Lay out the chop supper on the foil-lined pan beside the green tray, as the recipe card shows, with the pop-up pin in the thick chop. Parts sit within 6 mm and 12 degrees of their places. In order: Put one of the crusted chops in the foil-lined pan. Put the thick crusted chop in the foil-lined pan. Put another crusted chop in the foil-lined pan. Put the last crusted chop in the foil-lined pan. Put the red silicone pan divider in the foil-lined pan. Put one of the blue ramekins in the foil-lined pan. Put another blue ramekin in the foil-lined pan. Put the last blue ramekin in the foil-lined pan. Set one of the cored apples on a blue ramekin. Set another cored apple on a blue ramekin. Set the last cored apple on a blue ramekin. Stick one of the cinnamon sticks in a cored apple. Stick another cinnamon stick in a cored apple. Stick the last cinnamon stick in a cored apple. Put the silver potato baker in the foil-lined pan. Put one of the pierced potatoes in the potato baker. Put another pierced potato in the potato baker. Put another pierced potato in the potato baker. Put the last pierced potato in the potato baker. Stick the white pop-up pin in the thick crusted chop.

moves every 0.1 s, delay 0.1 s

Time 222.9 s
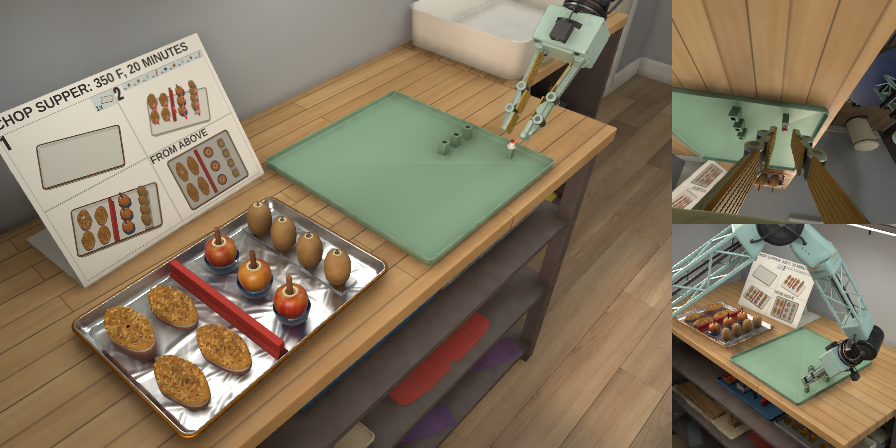C540 R593663519454576455570500429030e648506490

R497497497515499484500
R497497497515500484500
R497497497516500484500
R498497497516499484500
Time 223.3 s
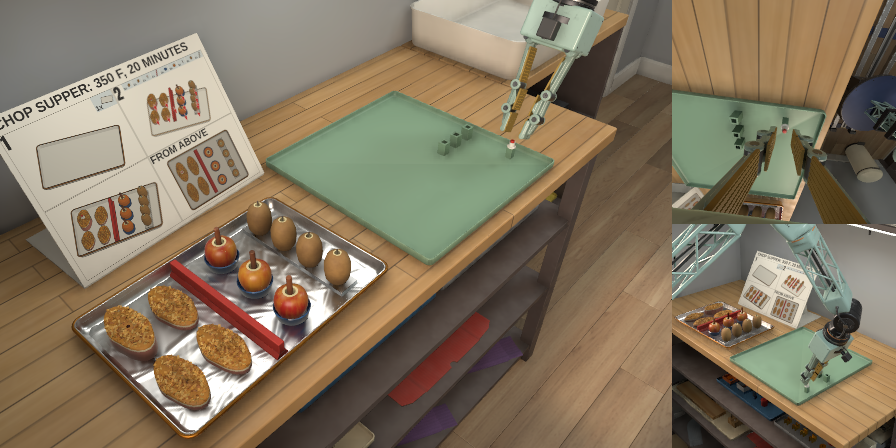C540 R592662517471591472570500429030e639492476

R497498497515499484500
R496498497514500484500
R496499497513500487500
R497498497511500489500
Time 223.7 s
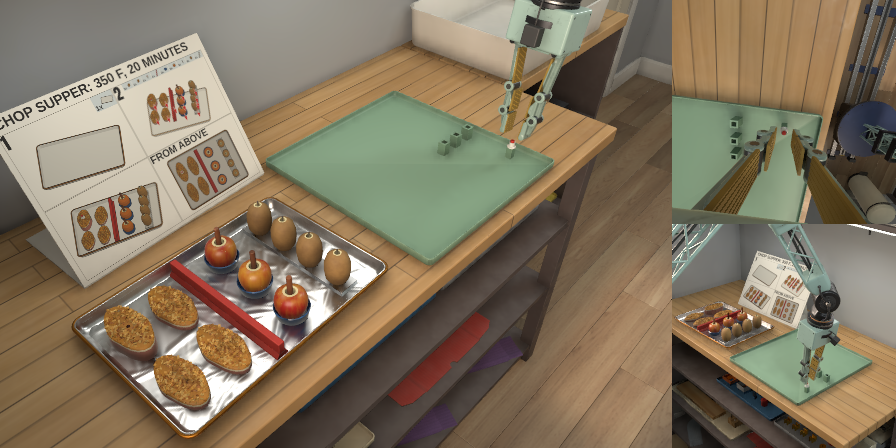C540 R591661516490599490570500429030e630482463

R498499499507500492500
R498500500504499494500
hold
R500500500501500499500
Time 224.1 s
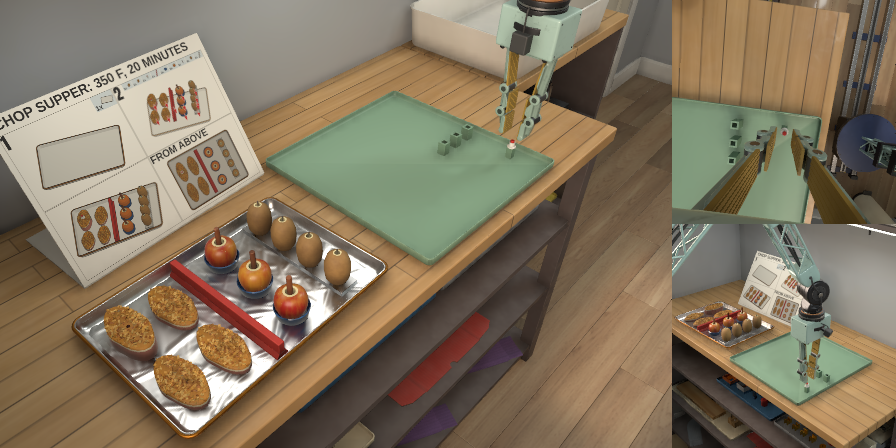C540 R590661516499600499571500429030e623480457

hold
hold
hold
R500508499
R500516498
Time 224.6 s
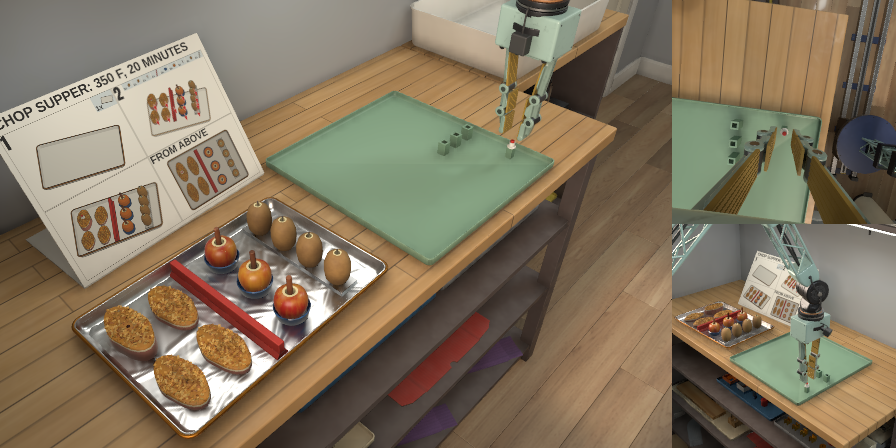C540 R590661516500600500571500429030e623480457

R500519499500500499500
R500514499
hold
R500502500
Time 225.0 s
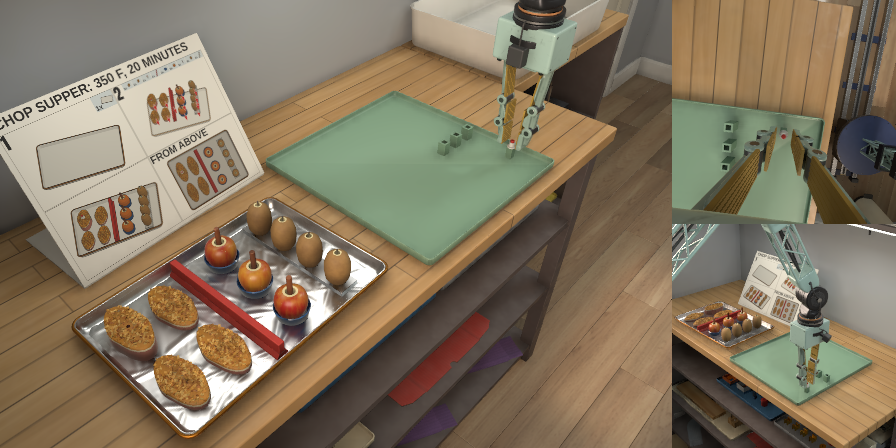C540 R590667515501600499570499429030e621483460

hold
hold
R500500500500500500477
hold
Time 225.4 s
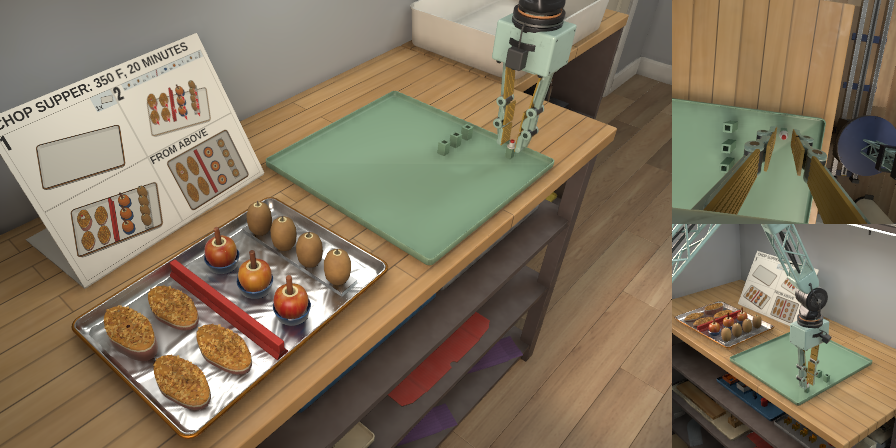C540 R590668515500600500571499429030e620484460

hold
hold
hold
hold
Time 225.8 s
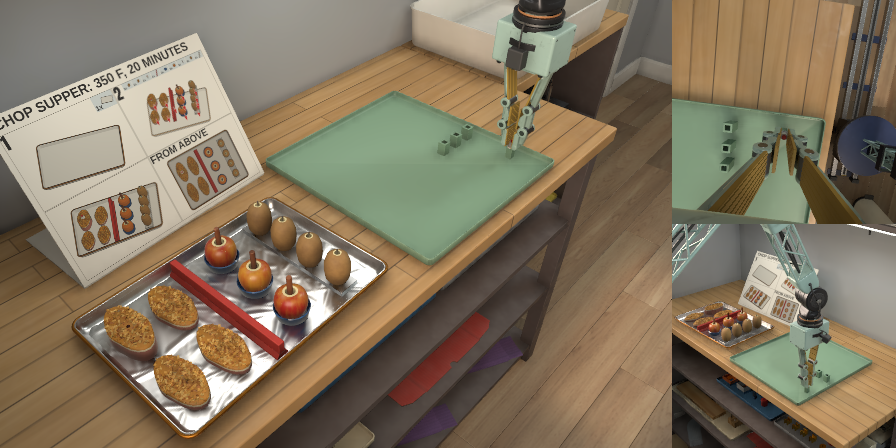C540 R590668515500600500571499429011e620484460

R500498500500500500495
R500491500
R499481499
R493469495500497500500
R485464489500493500500
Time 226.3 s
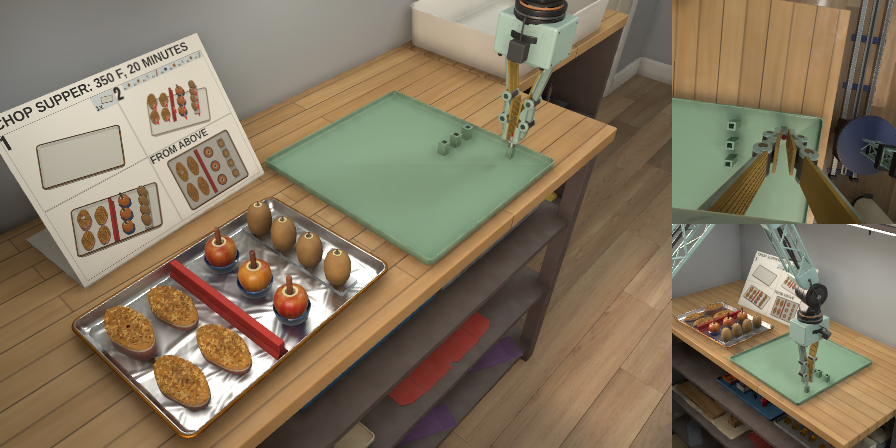C540 R590662515500600500571500429011e621481458

R472468480500490500500
R462478473499488500500
R455486469499488499500
R454490467499488500500
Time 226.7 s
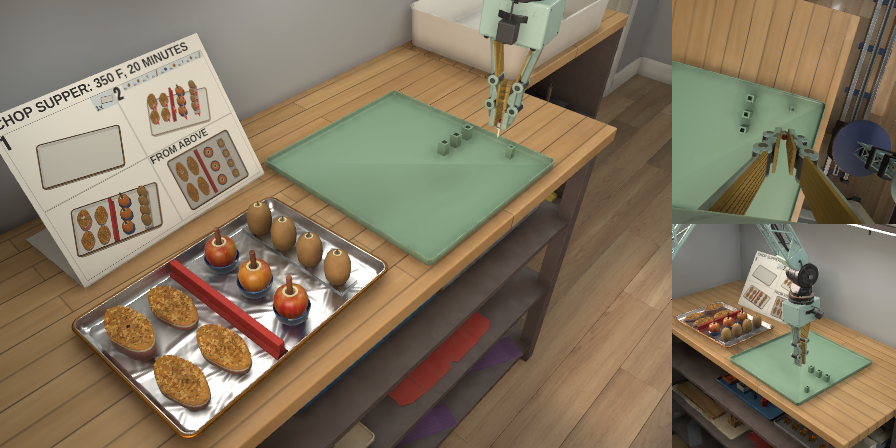C540 R577651506500600501580500441011e619474446

R454493467499488501500
R454495467498487501500
R454497467498487501500
R454498467498488501500
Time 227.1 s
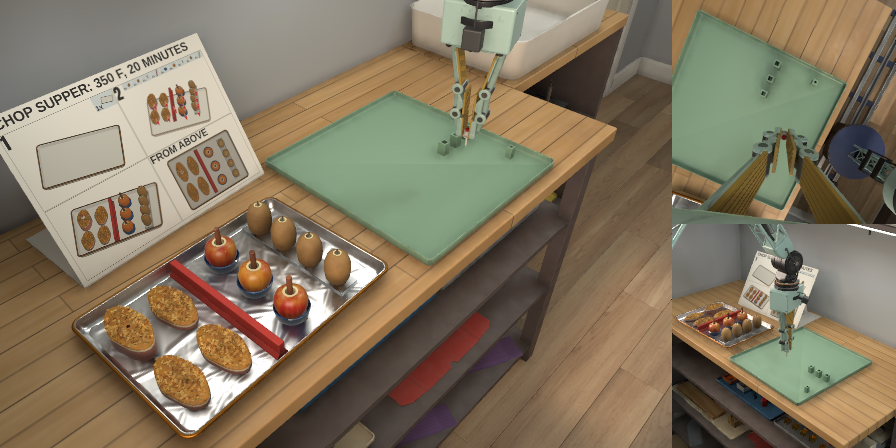C540 R558648493502600501590499456011e609473437

R454498467499488502500
R453499467499488502500
R453499466499487502500
R453500466499487501500
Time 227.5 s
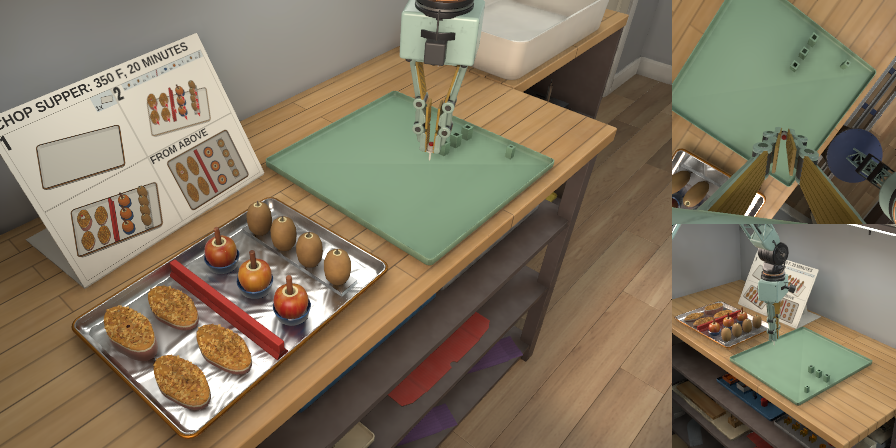C540 R539647480501600501596499472011e599474429

R454500467499488501500
R454501467498488502500
R454500467498488502500
R453499467499488502500
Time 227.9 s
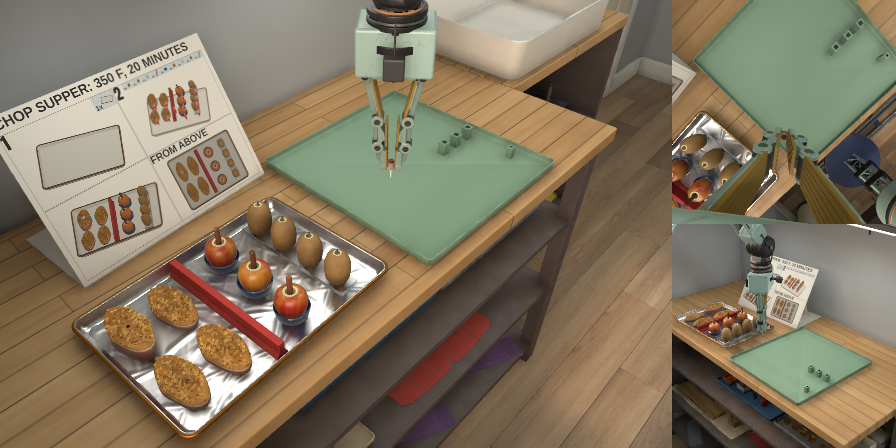C540 R520646466502600501599499490011e588477421

R453500467499487501500
R453500467499487501500
R454500467499488502500
R454500467499488502500
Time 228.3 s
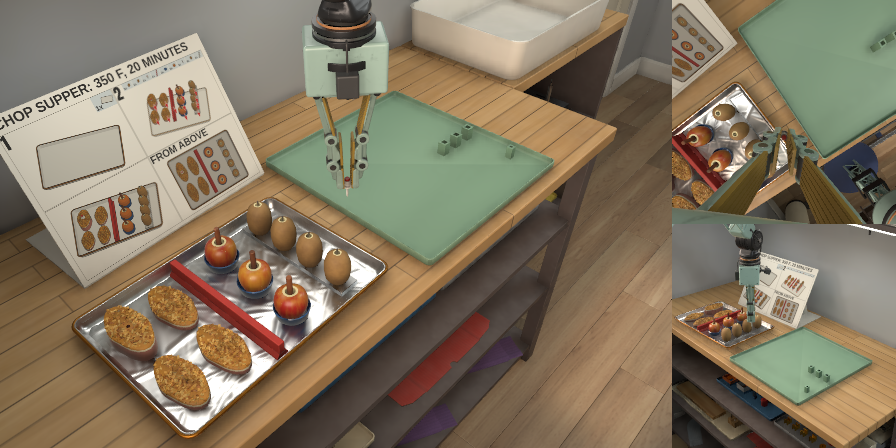C540 R501646452502600501600498508011e578481413

R454500467499488502500
R453500467499487501500
R454500467499487502500
R453500468500488502500
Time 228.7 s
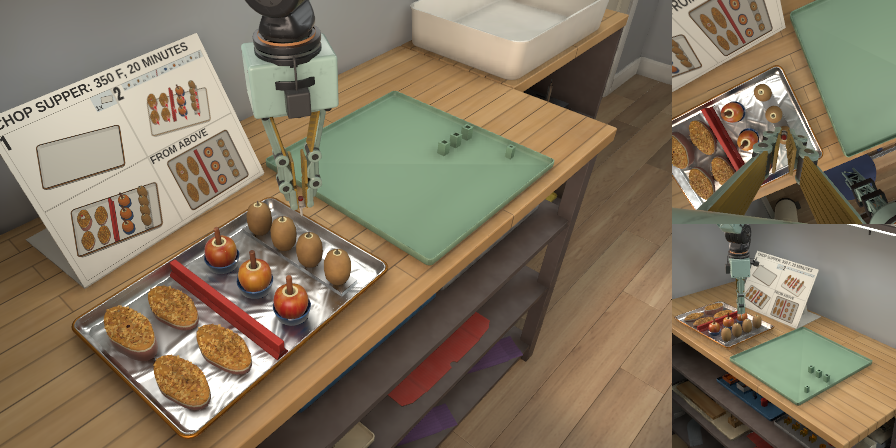C540 R482645439502600500597498526011e567487405

R453500468500488502500
R453500467499488502500
R454501467499488502500
R454501467499488502500
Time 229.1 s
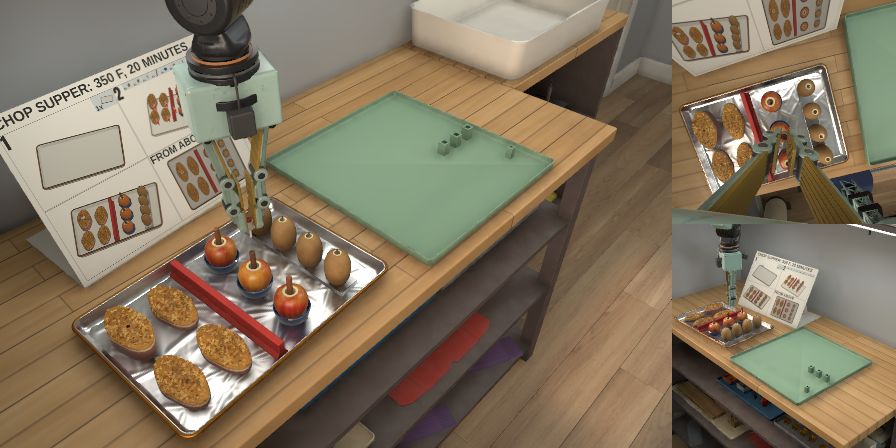C540 R462645425501600500591498542011e557495398

R454502467500487502500
R453502468500487502500
R453503467500488502500
R454504467499488501500
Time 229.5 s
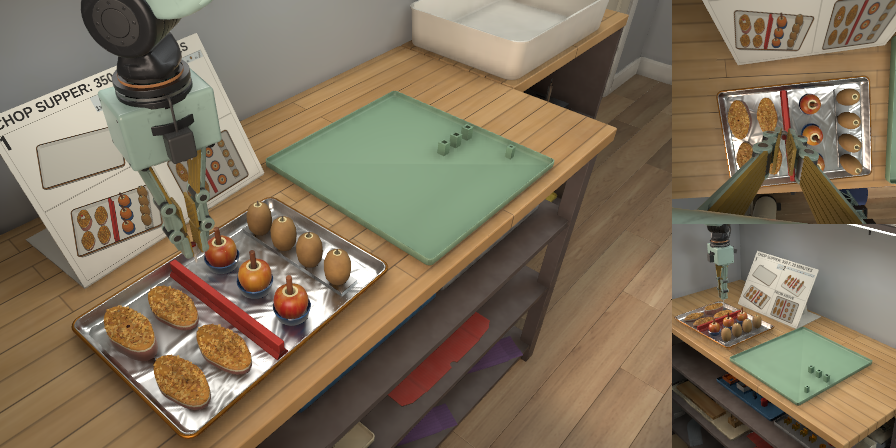C540 R443645412501600501581498558011e546505390

R455506469499488502500
R458508471499489502500
R466511476500491502500
R474514482500493502500
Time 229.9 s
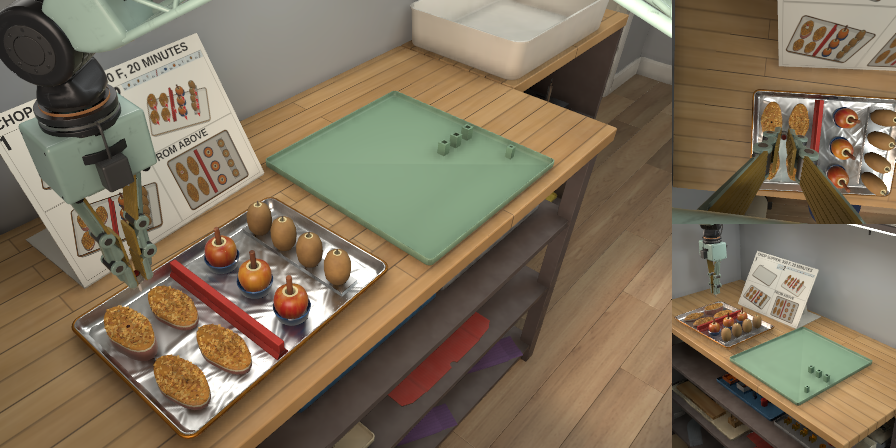C540 R425648399502600500571499571011e535521383

R486515491499495502500
R495513498499498502500
R500507501
hold
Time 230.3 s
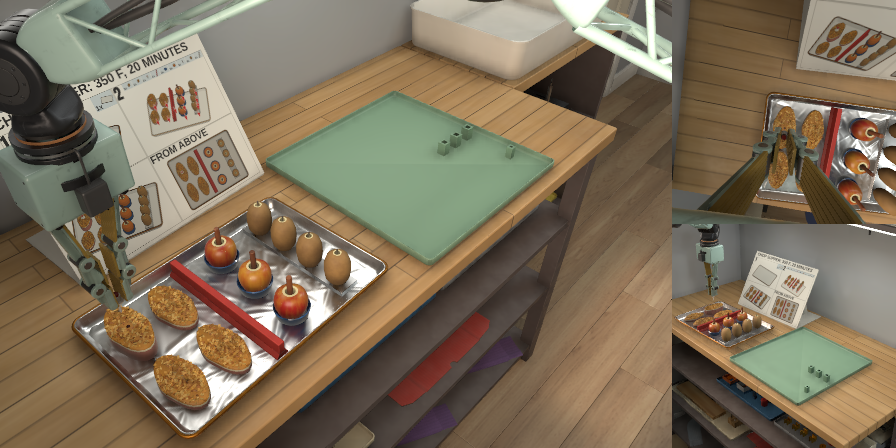C540 R420653396501600500567499575011e530529381

R500500501
hold
hold
hold
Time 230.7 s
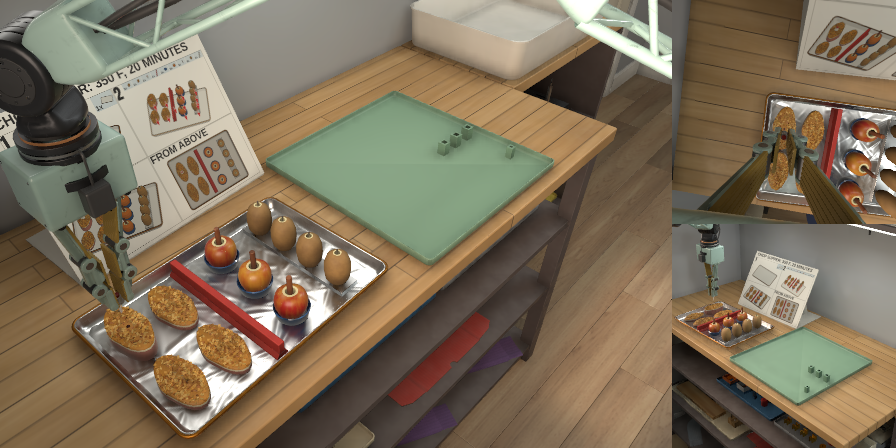C540 R420653396500600500567500574011e530528381

R501507500
R501514500
R501517500
R500513500
R500510500
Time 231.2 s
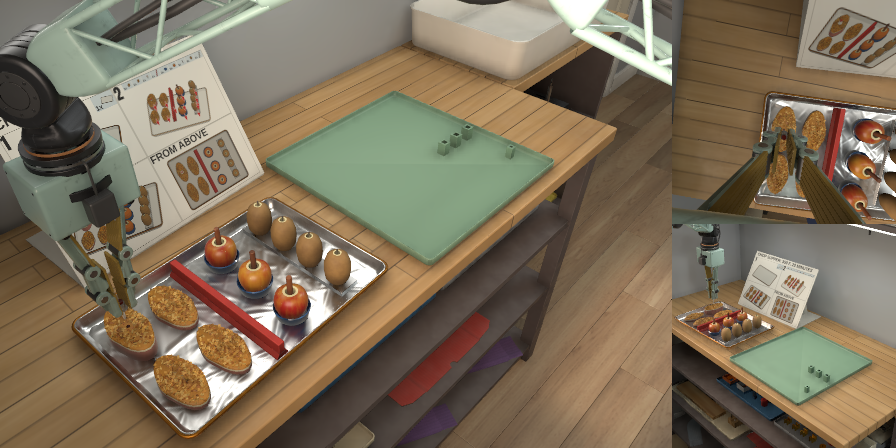C540 R421658396500600500567500574011e529530381

R500508500
R500505500
hold
hold
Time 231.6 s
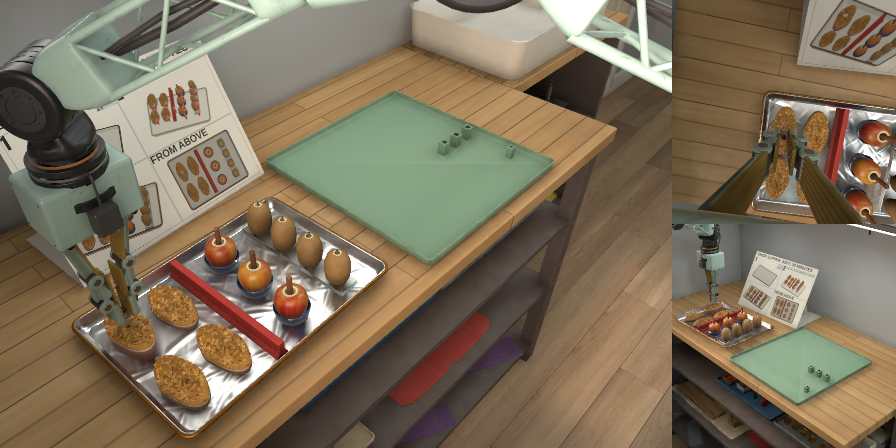C540 R421661396500600500567500574011e529532381

R500505500
R500510500
R500513500
R500510500
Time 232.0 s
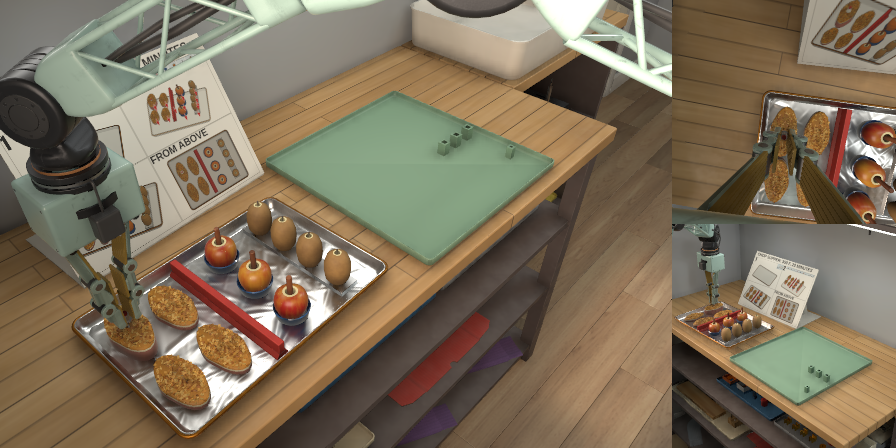C540 R421664396500600500567500574011e528533381

R500506500
hold
hold
hold
